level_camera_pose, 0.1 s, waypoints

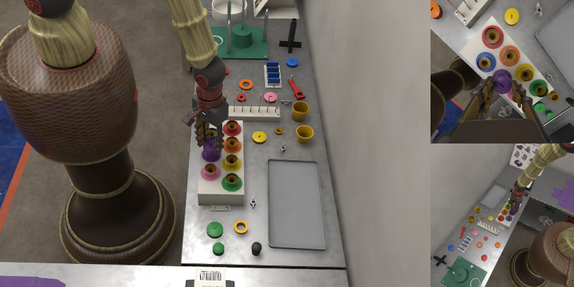R -15 971 779, 0 100 0, 74 0 -67, 45. Camera 1093, 0 78 62, 100 0 0
R496743445500600500574500433045

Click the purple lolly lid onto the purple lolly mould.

R496744445500600500573500432035
